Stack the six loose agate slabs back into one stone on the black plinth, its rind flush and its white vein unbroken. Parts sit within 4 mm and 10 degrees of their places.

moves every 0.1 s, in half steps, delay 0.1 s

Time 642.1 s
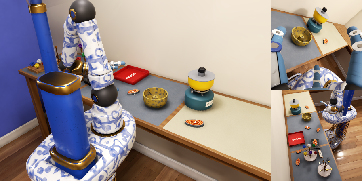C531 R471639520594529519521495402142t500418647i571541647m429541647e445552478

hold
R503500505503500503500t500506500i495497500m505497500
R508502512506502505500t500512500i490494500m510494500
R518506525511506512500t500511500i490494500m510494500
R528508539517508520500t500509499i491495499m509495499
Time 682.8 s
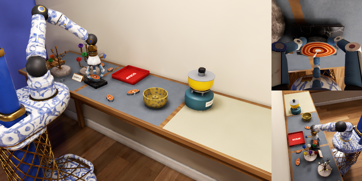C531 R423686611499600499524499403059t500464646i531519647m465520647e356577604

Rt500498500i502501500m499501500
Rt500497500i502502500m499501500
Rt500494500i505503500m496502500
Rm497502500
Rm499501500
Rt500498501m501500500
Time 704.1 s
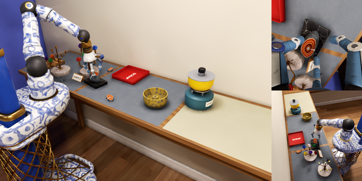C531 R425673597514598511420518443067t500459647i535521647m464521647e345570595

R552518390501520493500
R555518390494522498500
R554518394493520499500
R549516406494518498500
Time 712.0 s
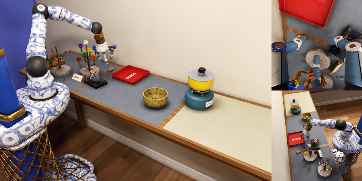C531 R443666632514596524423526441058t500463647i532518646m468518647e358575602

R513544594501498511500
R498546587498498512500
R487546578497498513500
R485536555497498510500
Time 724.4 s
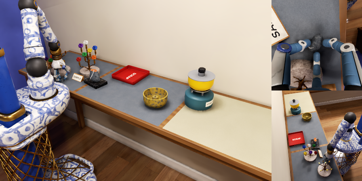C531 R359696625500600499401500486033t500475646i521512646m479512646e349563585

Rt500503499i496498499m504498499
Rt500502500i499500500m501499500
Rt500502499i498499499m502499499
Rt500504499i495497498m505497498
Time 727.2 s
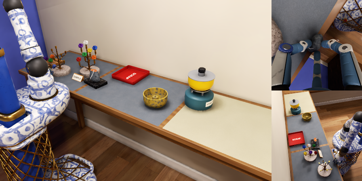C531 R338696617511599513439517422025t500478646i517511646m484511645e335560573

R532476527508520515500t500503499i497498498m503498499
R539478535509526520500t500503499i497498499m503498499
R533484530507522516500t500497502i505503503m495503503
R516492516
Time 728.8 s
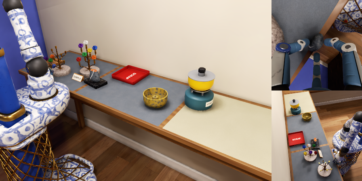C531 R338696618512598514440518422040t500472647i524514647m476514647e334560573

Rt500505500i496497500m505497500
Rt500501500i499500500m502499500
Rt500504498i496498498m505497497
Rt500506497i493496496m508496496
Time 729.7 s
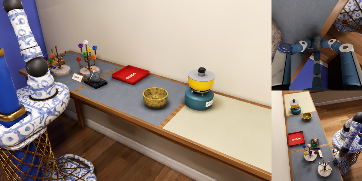C531 R338697617511598514440518422027t500477646i518511645m483511645e334561574

hold
R502490501
R505480504500502503500
R516474516505512509500t500507498i497495499m503495498
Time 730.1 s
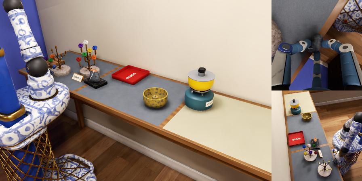C531 R338696617511598514440518422027t500477646i518511645m483511646e334561574

R530474527510520516500
R539478535512524520500
R539480535512524520500
R531486526508518515500
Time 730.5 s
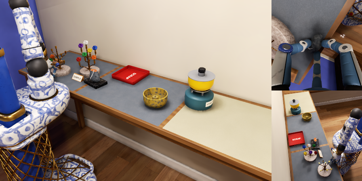C531 R343691623503598519429515432027t500477646i518511646m483511646e345557573

R518492515505512509500t500506498i498495498m502495499
R508496506
R502498501500502503500
R500500500
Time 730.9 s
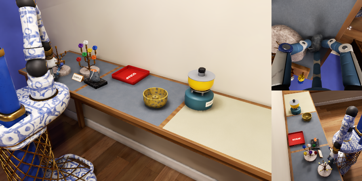C531 R348689627497597523421512440027t500477646i518511646m483511646e353556573

R500500500500500500500
hold
Rt500507497m501495498
R502498501
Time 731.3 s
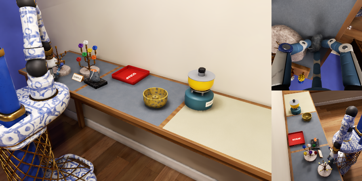C531 R348689627497597523421511440027t500477647i518510646m483510646e353556573

R507496501500506500500
R514490499500514503500
R527480499499524504500
R540472499501536506500
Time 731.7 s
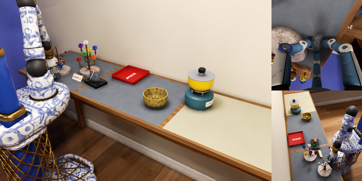C531 R349689627497597523419511442027t500477646i518510646m482510646e354556572

R548466498502548507500
R555462496501556508500
R559460494501558508500
R559462494502560510500
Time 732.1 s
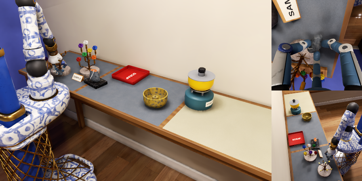C531 R357682627499597524405507470027t500477646i518510646m482510646e356553564

R558464493502560510500
R555464491502560510500
R553466487504562511500
R551468485504564511500
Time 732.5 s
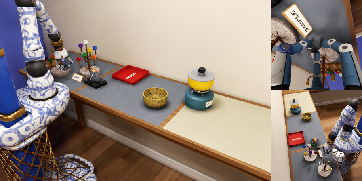C531 R370674625503597525401499514027t500477646i518510646m482510646e360551555

R548470483504564511500
R547472481504564511500
R546476479505564512500
R548478480508564512500
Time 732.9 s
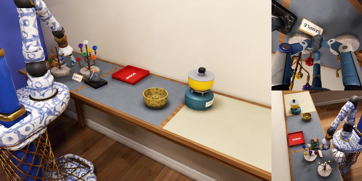C531 R382666621508596526423489563027t500477646i518510646m482510646e363550547

R548480483508564512500e513500469
R548482483510564510500
R548484486510564510500
R551486485510564510500
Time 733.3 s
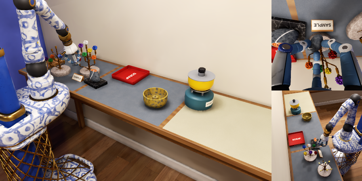C531 R393662617512595528463478590027t500477646i518510646m482510646e366550540

R553490487508564512500
R554492488504564514500
R556492489500564516500
R556494489497562519500
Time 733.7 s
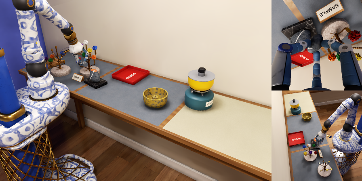C531 R404659614516595526512472595027t500477646i518510646m482510646e365550539

R557500490493560521500
R557508490489558519500
R549522494483550520500
R541536495479538519500
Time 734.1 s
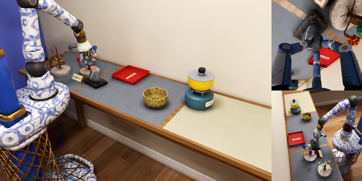C531 R416659611511598515557481580027t500477646i518510646m482510646e366551551

R525540498483522514500
R511534499487508510500
R504520498
R503512500496500502500
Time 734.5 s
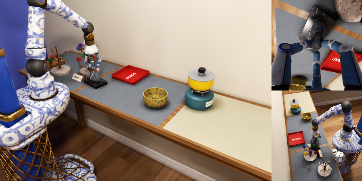C531 R422667610501600500573499569027t500477646i518510646m482510646e369555570

hold
R500502500
hold
hold
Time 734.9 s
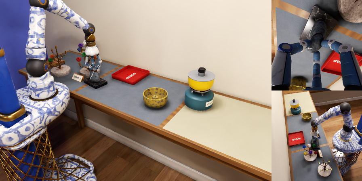C531 R422669610500600498573501569027t500477646i518510646m482510646e370556572

R501502498500502503500
R501506498502504504500
R502508501
R500508500t500505498i499496499m501497499
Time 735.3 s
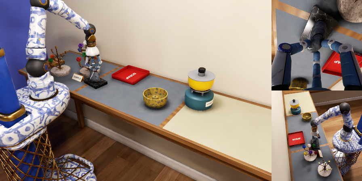C531 R422670610499600499574502568027t500477646i518510646m482510646e371557573

R500506500t500502500i500499500m500499500
Rt500499500i501500500m499500500
Rt500499500i501501500m499501500
Rt500498500i502501500m498501500
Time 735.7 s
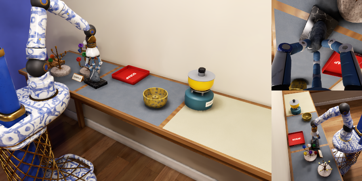C531 R422671610499600499574502567029t500475647i519511646m482511646e371557574

Rt500498500i502501500m497501500
Rt500496500i505503500m495503500
Ri505503500m495503500
hold
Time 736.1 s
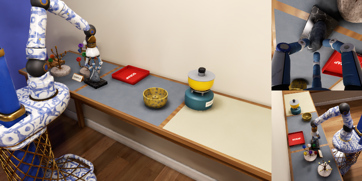C531 R422671610499600499574502567037t500472647i522513646m478513646e371557574

Rt500499500i503501501m497502501
R500498500
R500490500
R498478499
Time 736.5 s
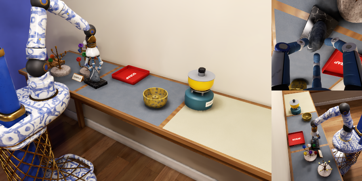C531 R422671610499600499574502567043t500471647i526515647m474515647e371557574

R498460496504500495500
R498444496510500490500
R494434492520500483500
R489434488526500475500
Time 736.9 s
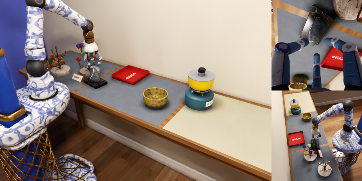C531 R422661610504600505574494567044t500470647i526515647m474515647e369554565

R490442487527500473500
R492452491525500476500
R495468496518500484500
R497480497510500490500e501504452
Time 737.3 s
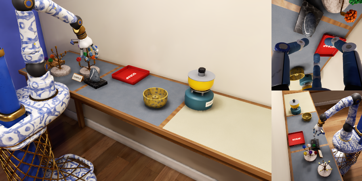C531 R421649608522595524570467564044t500470647i526515647m474515647e365550537

R498490499504500495500
hold
hold
hold
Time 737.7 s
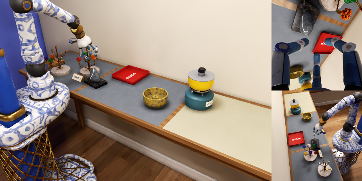C531 R420647608525593527569463563044t500470647i526515647m474515647e366551530

hold
hold
hold
hold
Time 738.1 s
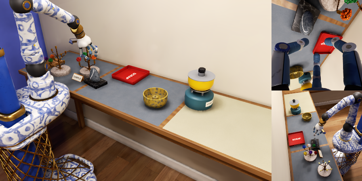C531 R420647608525593527569463563044t500470647i526515647m474515647e366551530

hold
hold
hold
hold
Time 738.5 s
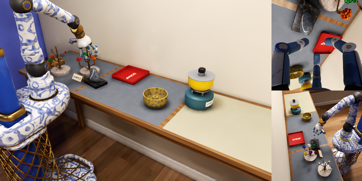C531 R420647608525593527569463563044t500470647i526515647m474515647e366551530

done
